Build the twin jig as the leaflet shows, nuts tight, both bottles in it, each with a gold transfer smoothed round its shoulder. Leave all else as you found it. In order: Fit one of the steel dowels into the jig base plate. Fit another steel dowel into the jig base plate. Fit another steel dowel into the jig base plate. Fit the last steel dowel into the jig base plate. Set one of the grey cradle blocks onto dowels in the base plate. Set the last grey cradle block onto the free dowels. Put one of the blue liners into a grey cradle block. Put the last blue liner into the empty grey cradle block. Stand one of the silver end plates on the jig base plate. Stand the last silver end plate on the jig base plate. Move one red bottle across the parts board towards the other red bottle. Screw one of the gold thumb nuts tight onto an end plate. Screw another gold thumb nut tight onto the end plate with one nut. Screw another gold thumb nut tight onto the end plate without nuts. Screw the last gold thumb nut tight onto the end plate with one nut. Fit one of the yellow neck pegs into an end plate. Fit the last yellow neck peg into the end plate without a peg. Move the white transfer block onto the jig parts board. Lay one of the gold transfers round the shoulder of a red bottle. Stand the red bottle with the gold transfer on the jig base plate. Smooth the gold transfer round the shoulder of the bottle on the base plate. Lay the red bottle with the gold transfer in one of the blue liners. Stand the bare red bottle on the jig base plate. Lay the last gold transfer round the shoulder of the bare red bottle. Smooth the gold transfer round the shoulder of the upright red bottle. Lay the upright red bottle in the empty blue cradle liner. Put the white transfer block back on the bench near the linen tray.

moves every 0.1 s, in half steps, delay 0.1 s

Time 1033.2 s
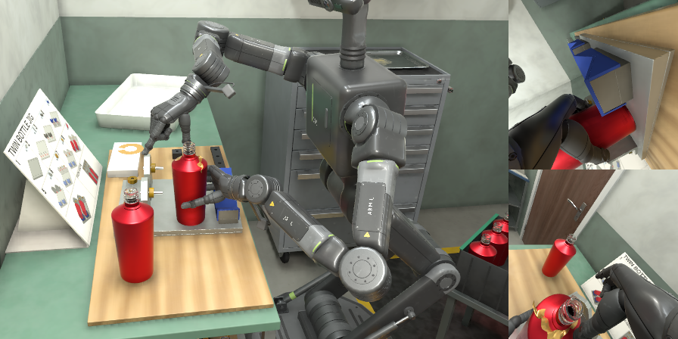C527 R456633528484598487426480436072t516488623i515606624m506544574r490540566l479539560e474591630 L467666530405530493507497400071t516497625i521408628m504414626r487410621l473398603e565663454

R508512496
R502512501
Li499523501l499502501
R502504507
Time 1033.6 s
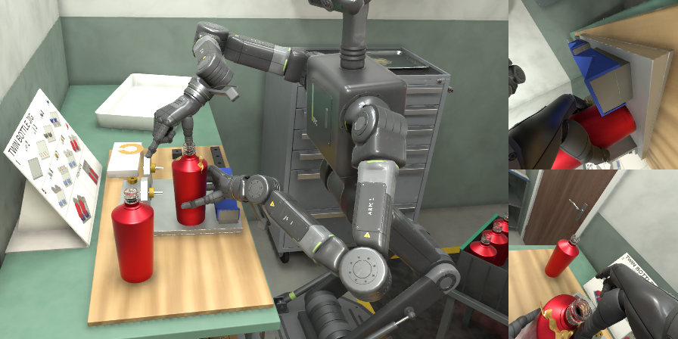C527 R457635527484598487426480436073t514487623i515606624m506544574r490540566l479539560e474592629 L467666530405530493507497400070t516497625i521409628m505414626r487410621l473398603e565663454

R501506509
R501506509t501501500 Li499528500
hold
hold
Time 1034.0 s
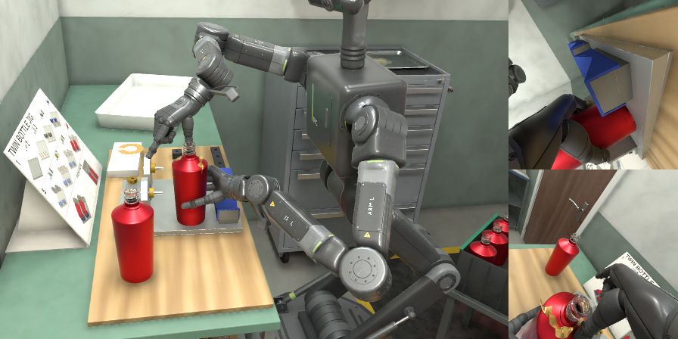C527 R457636528484598487426480436072t514487622i515606624m506544574r490540566l479539560e474592630 L467666530405530493507497400070t516497625i521410628m505414626r487410621l472398604e565663454

Li499523500
Rt502501501
R502504507
R502504511t502501500
R501494509
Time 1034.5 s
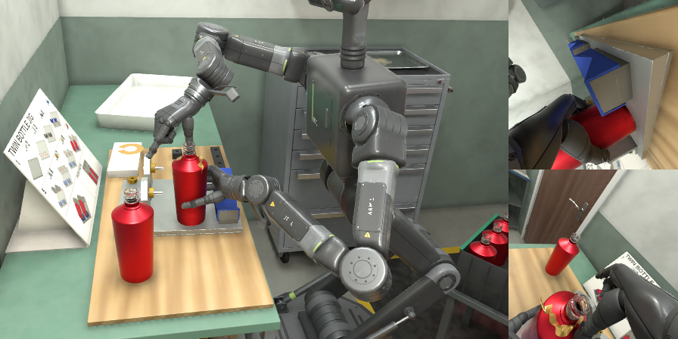C527 R457636529485598487426480436072t515488623i515606624m506544574r490540566l479539560e474592631 L467666530405530493507497400070t516497625i521410628m505414626r487410621l472398604e565663454

R503484503
R511478493e503484491
R519484483t499499500e503482480
R516498486
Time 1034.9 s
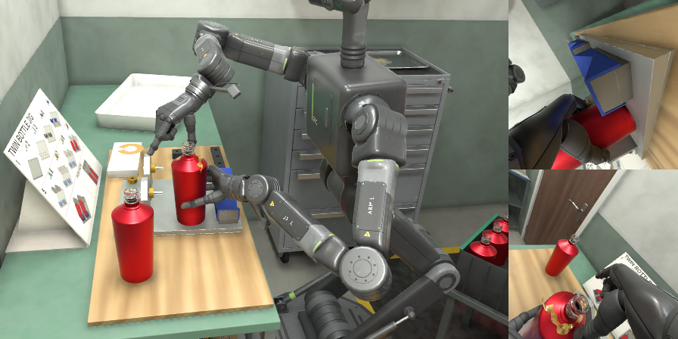C527 R459633528484598487426480436071t516488623i515606624m506544574r490540566l479539560e474590629 L467666530405530493507497400070t517497625i521410628m505414626r487410621l472398604e565662454

R506514494
R500512500
hold
R504506508
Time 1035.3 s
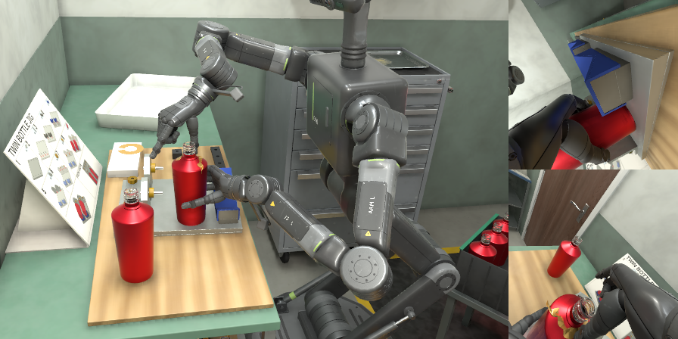C527 R460635527484598487426480436073t514487622i515606624m506544574r490540566l479539560e474591628 L467666530405530493507497400070t516497625i521410628m505414626r487410621l472398604e565662454

R505508510
R506508513 Lt496449491i500522501l500501500
R506506513t502502501
R504494508
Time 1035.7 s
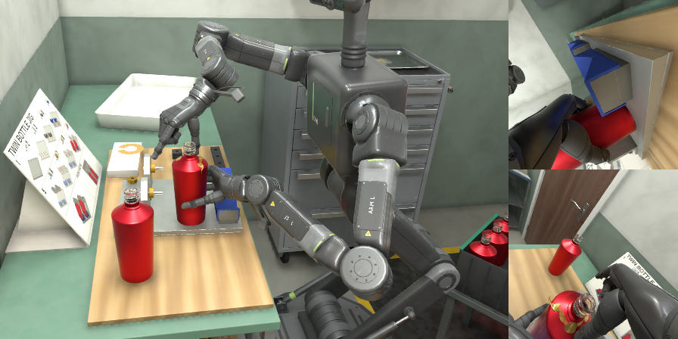C527 R461636529485598487426480436073t514487623i515606624m506544574r490540566l479539560e474591630 L467666530405530493507497400071t516497625i521408628m505414626r487410621l472398604e565662454

R501482503 Li499525500
R506478489
R511484481
R508500484t499499500 Li500522501
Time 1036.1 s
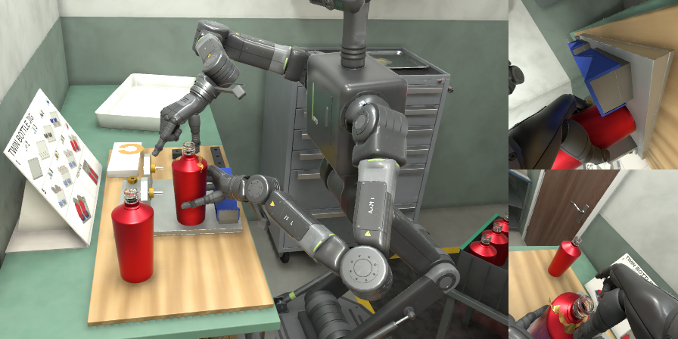C527 R462633527484598487426480436071t516489623i515606624m506544574r490540566l479539560e474590628 L467666530405530493507497400070t516497625i521411628m505414626r487410621l472398604e565662454

R503512492
R500512500
R501506503 Li499526500
R504506506
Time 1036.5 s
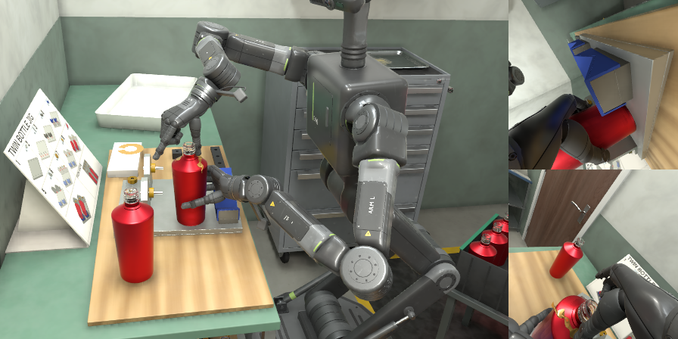C527 R462635525485598487426480436074t514486622i515606624m506544574r490540566l479539560e474591626 L467666530405530493507497400071t516497625i522409628m505415626r487410621l472398604e565662454

R507508509t501503501
R509510512 Li499522500
R509508510t501504501
R505500508
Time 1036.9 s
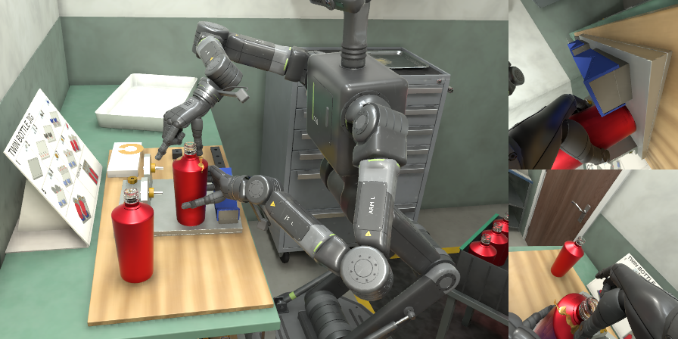C527 R463635527485598487426480436071t514489623i515606624m506544574r490540566l479539560e474591627 L467667530405529492507496400070t516497625i522411628m505415626r487410621l473398603e565662454

R502490507t501501500e502490505
R499480515e504486512
R498478523t500499500e504488523
R485478531t500498500
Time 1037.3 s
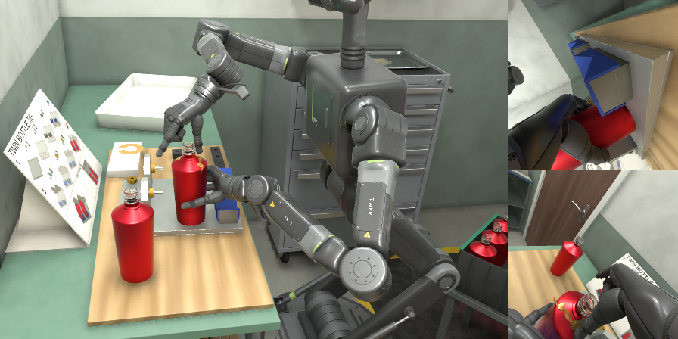C527 R463633529484598487426480436070t515490623i515606624m506544574r490540566l479539560e474589630 L467666530405530493507497400070t516497625i521411628m505414626r487410621l472398604e565663454

R474478531
R479488522
hold
hold
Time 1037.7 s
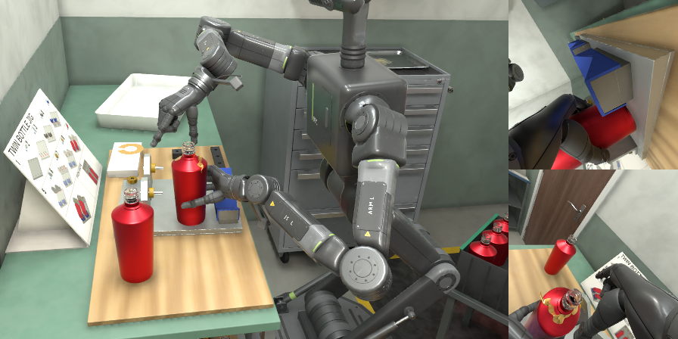C527 R459631533484598487426480436072t515488623i515606624m506544574r490540566l479539560e475589635 L467666530405530493507497400070t516497625i521411628m505414626r487410621l472398604e565662454

hold
hold
R490494503
R480492503
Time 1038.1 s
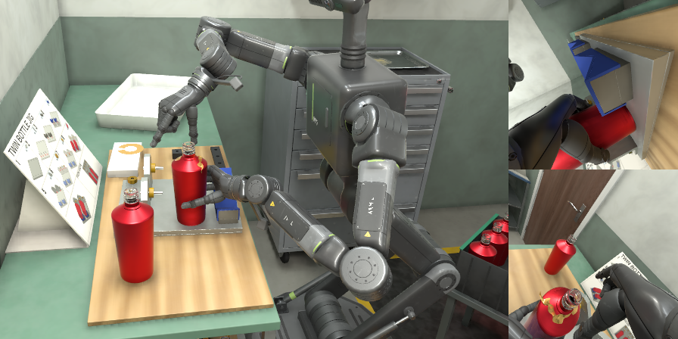C527 R458630533484598487426480436072t515488623i515606624m506544574r490540566l479539560e475589635 L467666530405530493507497400070t516497625i521411628m505414626r487410621l472398604e565662454

R475490504
R475492504
R476492502
R480492503
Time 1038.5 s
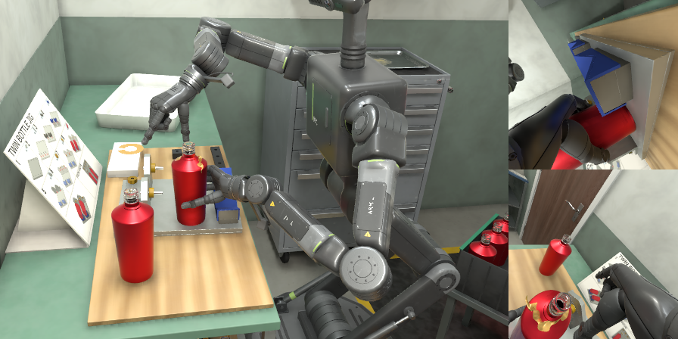C527 R453629533484598487426480436072t515488623i515606624m506544574r490540566l479539560e475589635 L467666530405530493507497400070t516497625i521411628m505414626r487410621l472398604e565663454

R489494502 Lt497449491i500521501l499500500
hold
hold
Lt498449491i499525500l499500500
R504498501
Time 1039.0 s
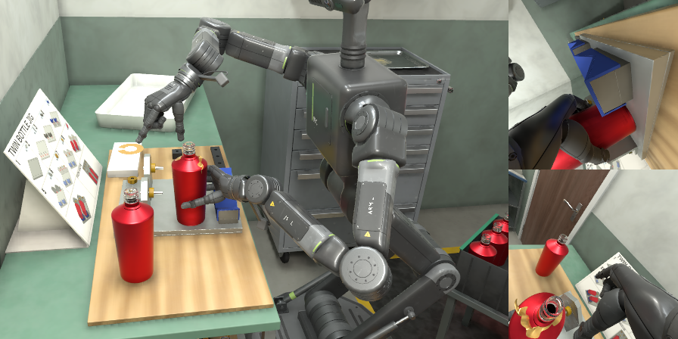C527 R451629533484598487426480436072t515488623i515606624m506544574r490540566l479539560e475590635 L467666530405530493507497400070t516497625i522409628m505414626r487410621l472397603e565663454

R508500496
R512504490 Li499522501
R516506486
R516506486e499496485
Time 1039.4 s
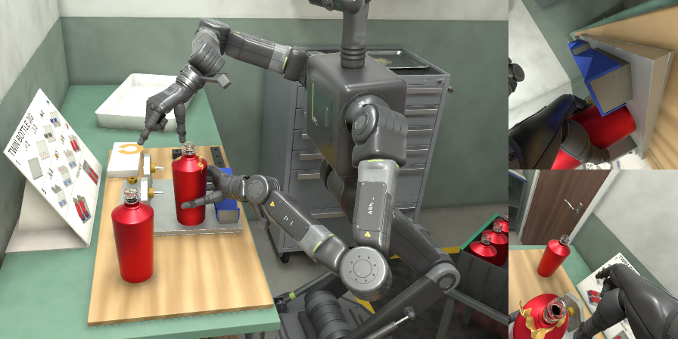C527 R453630531484598487426480436072t515488623i515606624m506544574r490540566l479539560e475590633 L467667530405530493507497400071t516497625i522408628m505414626r487410621l472397603e565663454

R516504486e500492487 Li499526500l500499500
R515504488
R515506488
R512508490 Li499522501l499499499
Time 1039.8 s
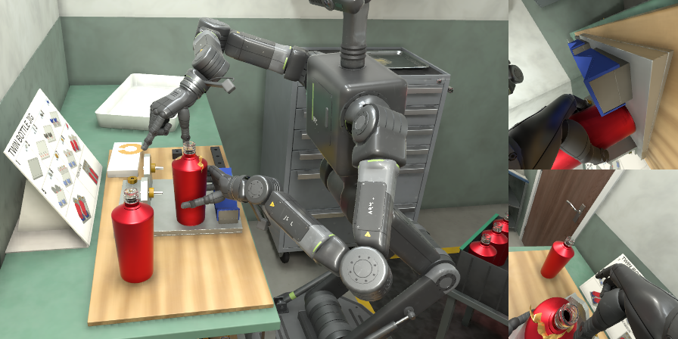C527 R455631528484598487426480436072t515488623i515606624m506544574r490540566l479539560e474589630 L467667530405530493507497400069t514497625i522410628m505414626r487410621l472396602e565662454

R508504496
R504500501
Lt501450491i498527500
hold
hold
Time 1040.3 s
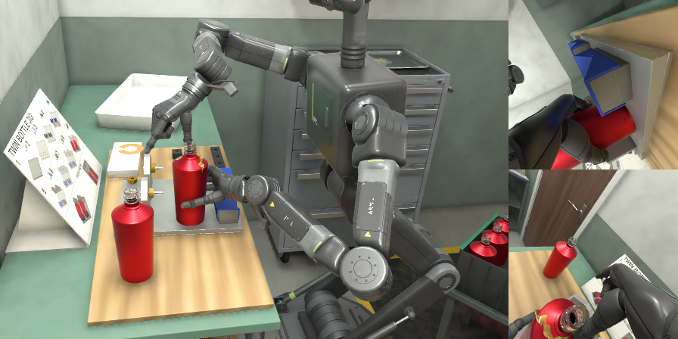C527 R456632527484598487426480436072t515488623i515606624m506544574r490540566l479539560e474590629 L467667530405530493507498400070t514496625i522409628m505413626r487410621l472395601e565662454

R502504501 Lt502450491i499523501l500501501
R502510501
R502512501
R502508501 Li498527500
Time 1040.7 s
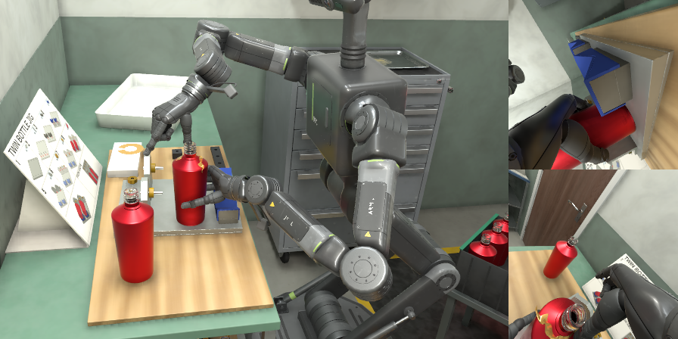C527 R456634527484598487426480436072t515488623i515606624m506544574r490540566l479539560e474591629 L467667530405530493507497400071t515496625i522407628m505414626r487410621l472395602e565662454

R503504503
R502502505t501501500
R502504507t502501500 Lt501450491i499523501
R501504509
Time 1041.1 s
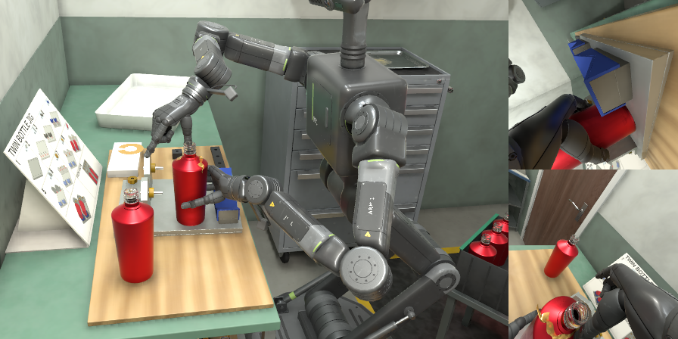C527 R456635527485598487426480436073t515487623i515606624m506544574r490540566l479539560e474591629 L467667530405530493507497400070t516496625i522409628m505414626r487410621l472395602e565662454

R500504511
R500504511t501501501 Li498527500
R501504509
R501504509
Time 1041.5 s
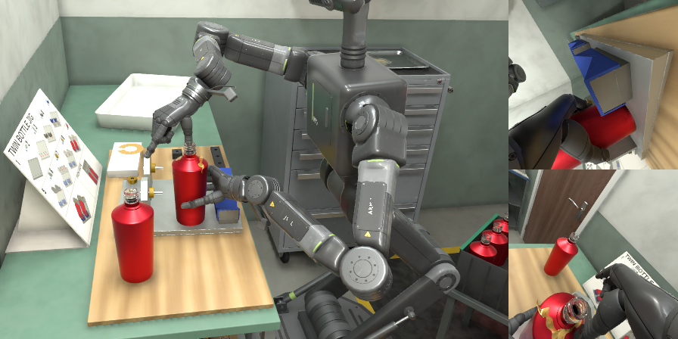C527 R456636529485598487426480436072t515487623i515606624m506544574r490540566l479539560e474592631 L467667530405530493507497400070t516496625i522409628m505414626r487410621l472395602e565662454

R501504509 Li498523501l501501501
R502502507
R501490504
R501480503 Lt501450491i499527500
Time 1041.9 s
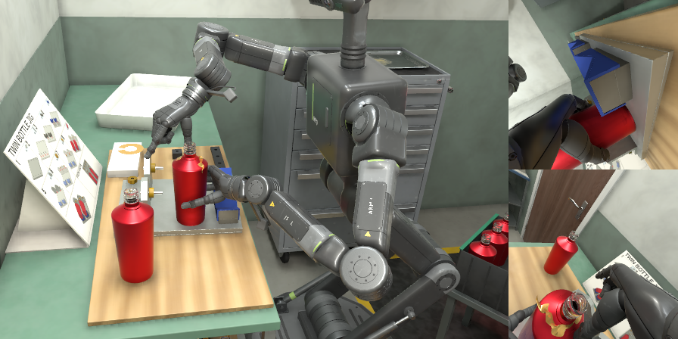C527 R456636530485598487426480436072t515488623i515606624m506544574r490540566l479539560e474592632 L467667530405530493507497400071t516496625i521407628m505414626r487410621l472395602e565662454

R498474493
R497476486t499500500
R498486487 Li498523501l500502501
R503496492
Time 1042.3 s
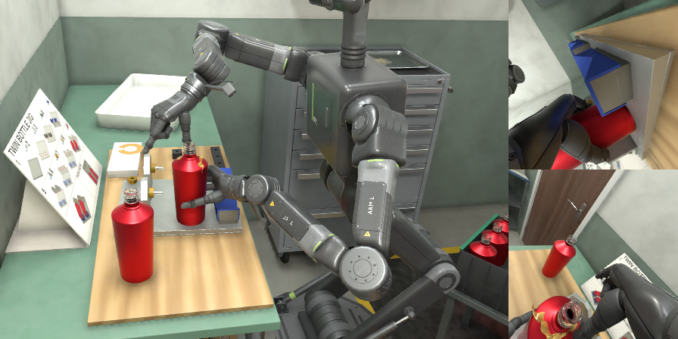C527 R455632528484598487426480436072t515488623i515606624m506544574r490540566l479539560e474590630 L467666530405530493507497400070t517496625i521409628m505414626r487410621l472396602e565662454

R503508497
R503514499 Li499527500l500502501
R502512501
R502504505
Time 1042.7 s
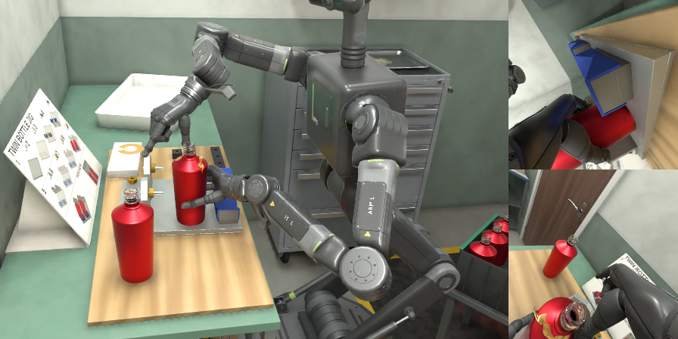C527 R455635527484598487426480436072t514488623i515606624m506544574r490540566l479539560e474592629 L467666530405530493507497400070t517497625i521410628m505414626r487410621l472398603e565662454

R504502508t501500500 Li499523501l500502501
R501504509
R501504509t501499500
R501504509t501499500e502494507 Lt499450491i499527500l501502501
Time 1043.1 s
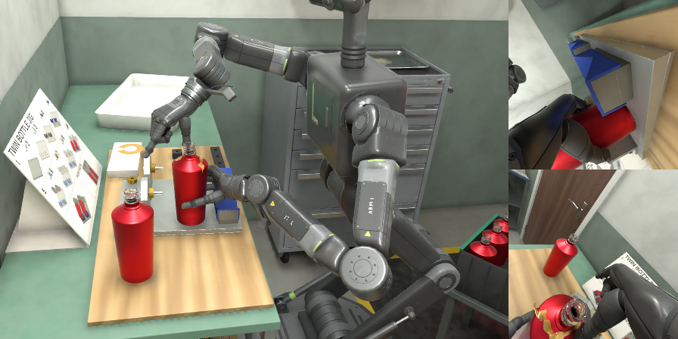C527 R455636528484598487426480436072t514488623i515606624m506544574r490540566l479539560e474592630 L467666530405530493507497400071t517497625i521407628m505414626r487410621l472398604e565662454

R501504509t502499500e502494507
R501504509t502500500e500504506
R501504509e499506508 Lt498450491i499523501
R502500507
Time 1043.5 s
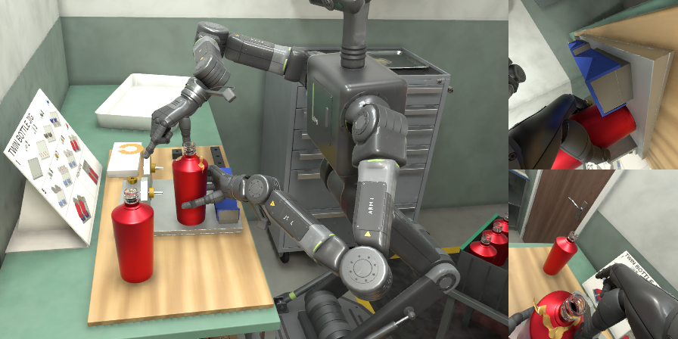C527 R455637530485598487426480436073t515487623i515606624m506544574r490540566l479539560e474592631 L467666530405530493507497400070t517497625i521409628m505414626r487410621l472398604e565662454

R500488506
R500476506 Li499527500l500501501
R496472516t500501500
R494474523
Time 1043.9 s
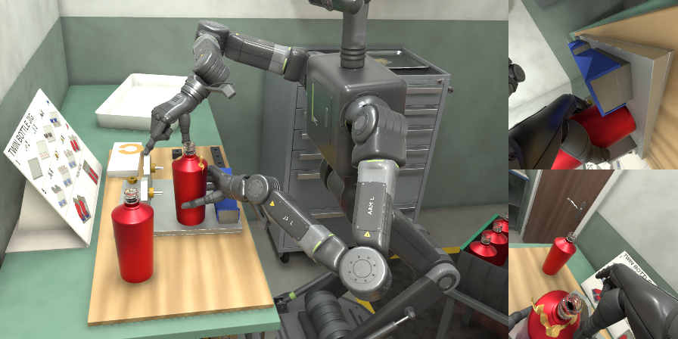C527 R455633531484598487426480436072t516487623i515606624m506544574r490540566l479539560e474591633 L467666530405530493507497400070t516496625i521409628m505414626r487410621l472398603e565663454

R496482518t499500500 Li499523501l500499500
hold
hold
Li499527500
R503498503
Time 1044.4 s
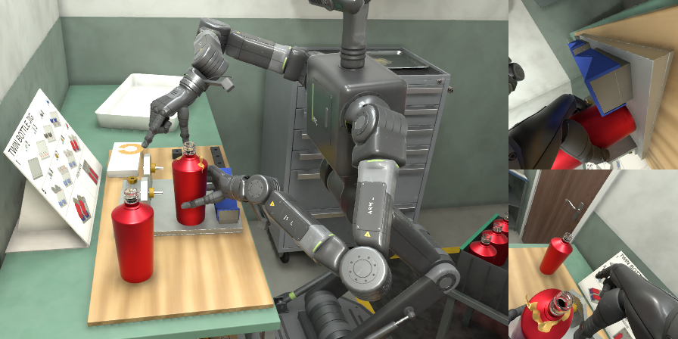C527 R454631533484598487426480436072t515488623i515606624m506544574r490540566l479539560e475590635 L467666530405530493507497400070t516497625i521409628m505414626r487410621l472396603e565663454

R503498503
R501488503t500508502i500495502 Li499523501l500502501
R502472501t500514502i500489502
R504458501t500514501i500489501
R508454501499502502500i500488500 Li499527500l500502501
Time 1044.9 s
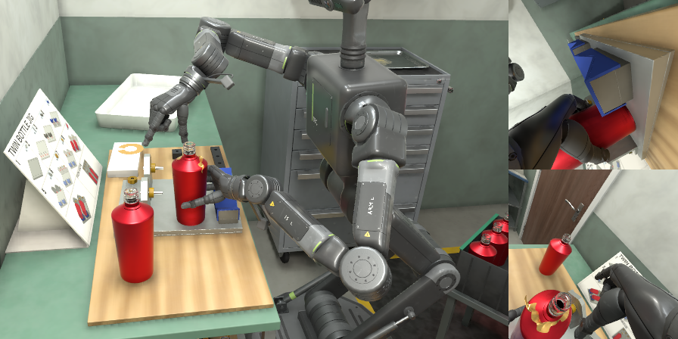C527 R454628533484598487426479436059t515497624i515597626m506544574r490540566l479539560e475588635 L467666530405530493507497400071t516497625i521407628m505414626r487410621l472397603e565663454

R518460498499508504500i500489500
R532470493499512504500i500488500e507470481
R542484490496516505500t500502498i500489500e507470475 Li499523501
R547494487495518507500t500508500i500489500
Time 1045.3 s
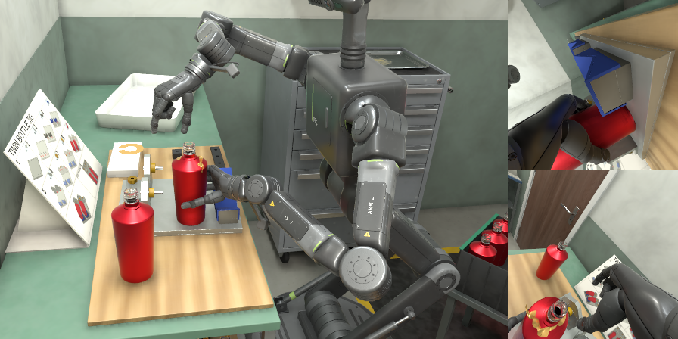C527 R458621532481597487423477441044t515504625i515582626m506544574r490540566l479539560e477582632 L467666530405530493507497400070t517497625i521410628m505414626r487410621l472398603e565662454

R549500488497518508500t500511500i500488500
R547502487498518506500t500511500i500488500 Li499528500
R547502487496518505500t500510500i500489500
R550500486495518507500t500510500i500494500
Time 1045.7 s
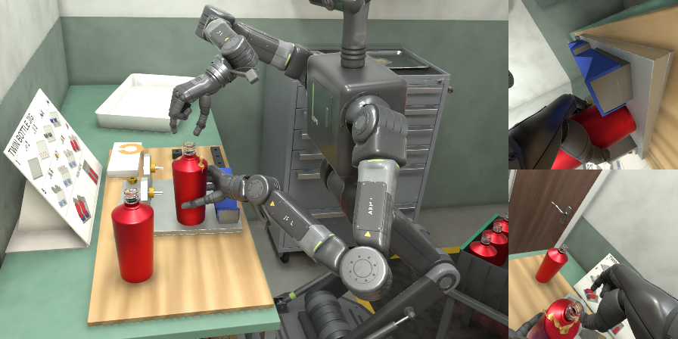C527 R468621529475596487417472452025t515516625i515568626m506544574r490540566l479539560e478579622 L467666530405530493507497400070t516497625i521409628m505414626r487410621l472398603e565662454

R547504487497518508500t500510500i500496500 Li499523501
R545510489498516506500t500511500
R537520492497512503500t501514496i502485495m500500499r500500499l500500499e511494453
R523532496497508501500t500501500i500500499m499500500r499500500 Lt498450491i499528500
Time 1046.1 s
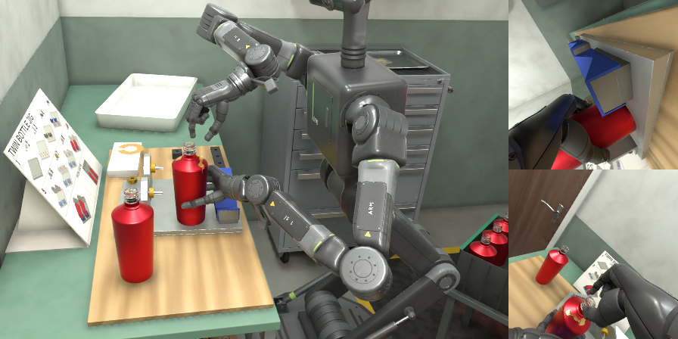C527 R477623526469594488413467464009t515528625i515562626m506544574r490540566l479539560e480576612 L467666530405530493507497400071t516497625i521407628m505414626r487410621l472398603e565662454

R511540500499504502500t500504499i500497499
R503540503t502520493i503484493m500500498r500500498l500500498
R501530503t500499501i499505502m501500500r501500500l500500501 Li499523501
R501514503t499494502i498510503m500500501r500500501
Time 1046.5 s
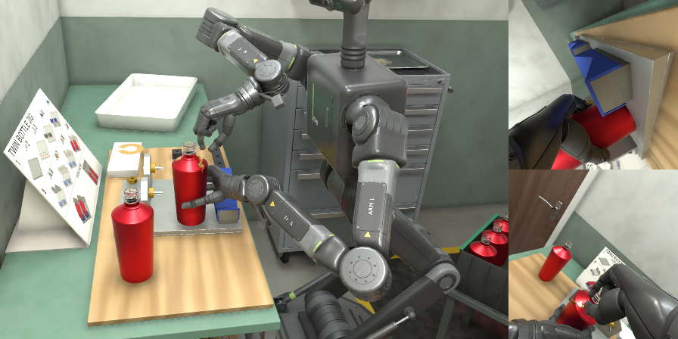C527 R479631526468594488412466466000t516540621i517550622m506544573r490540565l478539558e479580608 L467666530405530493507497400070t516497625i521410628m505414626r487410621l472398603e565663454

Rm500500501
Li499528500
hold
R502498501500498500500i500501500
R501502498500490500500 Li499523501
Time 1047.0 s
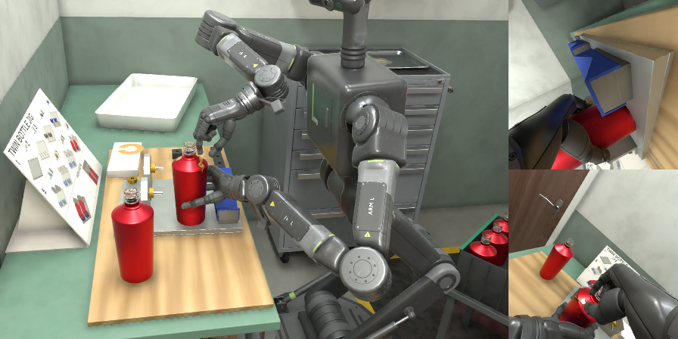C527 R479632526468594488412466466006t515532624i515562625m506544574r490540566l478539560e479580608 L467666530405530493507497400070t516497625i521410628m505414626r487410621l472398603e565663454

R500506494500480500500
R501510492500472500500e493508525
R501510492500470500500 Li499528500
R501510492500470500500
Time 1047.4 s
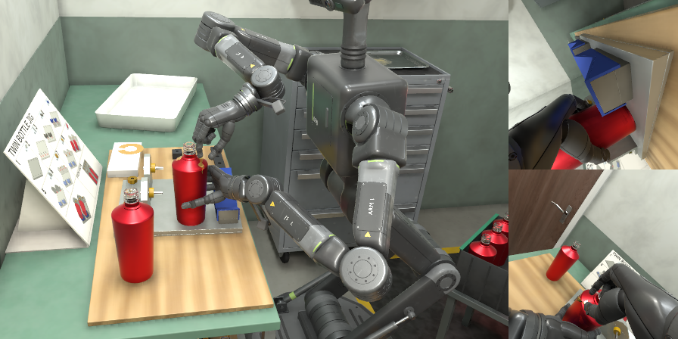C527 R479634523470594484419466453006t515532624i515562625m506544574r490540566l478539560e477582613 L467666530405530493507497400071t516497625i521407628m505414626r487410621l472398603e565662454

R500510494498472499500
R500508494498480499500 Li499523501
R499508497500488500500
R496508499
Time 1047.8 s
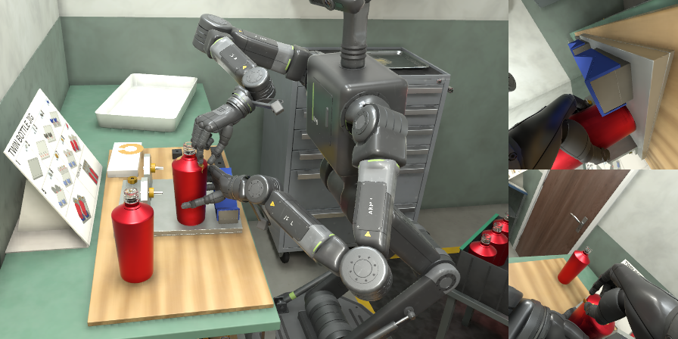C527 R479636521474594479428466439006t515532624i515562625m506544574r490540566l478539560e476585618 L467666530405530493507497400071t516497625i521408628m505414626r487410621l472398603e565662454

R496510501 Li499528500
R495512502
R495512502
R495512502 Li500523501
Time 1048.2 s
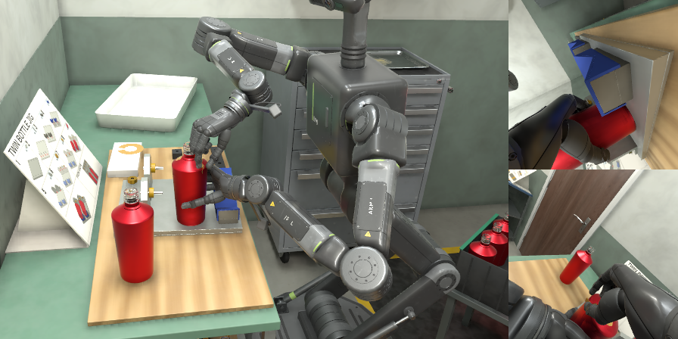C527 R478639521474594479429466438006t515532624i515562625m506544574r490540566l478539560e475587618 L467666530405530493507497400070t516497625i521410628m505414626r487410621l472398603e565662454

R497510503l501500500
Rl501500500
Li499527500
Rr501500500
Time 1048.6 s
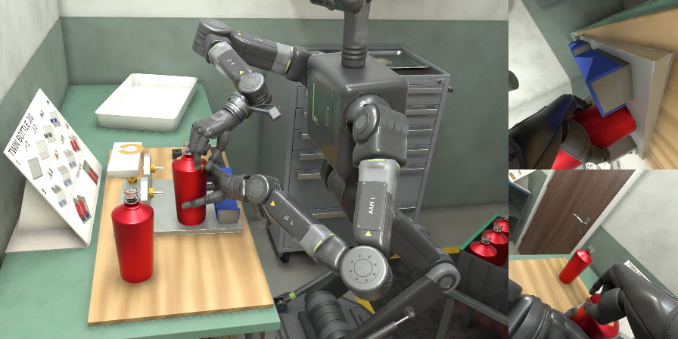C527 R478639521473594479429466438006t515532624i515562625m506544574r490540566l479539559e475587617 L467666530405530493507497400071t516497625i522407628m505414626r487410621l473398603e565662454

hold
Rt500502500i500498500 Li499523501
Rt500504500i500495500
Rt500504500
Rt500504500i501495500r499500500 Li498527500l500501500
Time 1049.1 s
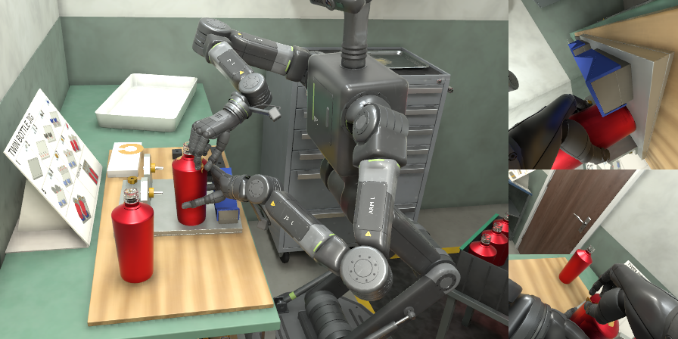C527 R477640521472594479429466438002t515534624i516559626m506544574r491540566l479539559e475587617 L467666530405530493507497400071t516497625i522407628m505414626r487410621l473398603e565662454

Rt500504500i501495500
Rt500504500i501495500
Rt500504500i500495500 Li499523501l500502501
Rt500504500i500495499
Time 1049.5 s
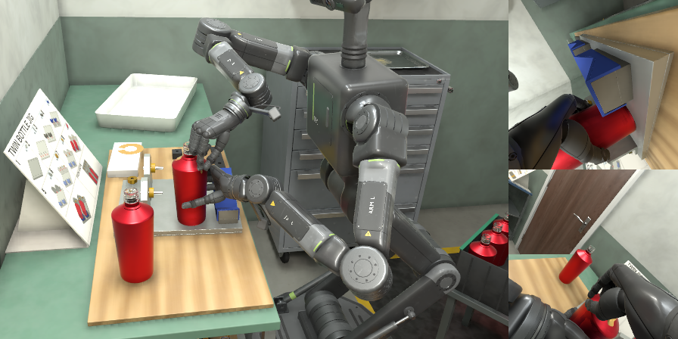C527 R477640521472594479429466438000t515539624i517553626m506544574r490540566l479539559e475587617 L467666530405530493507497400070t516497625i521410628m505414626r487410621l473398603e565662454

Rt500504500i501495499
Rt500505500i501495499 Li499527500
Rt500506500
Rt500507499
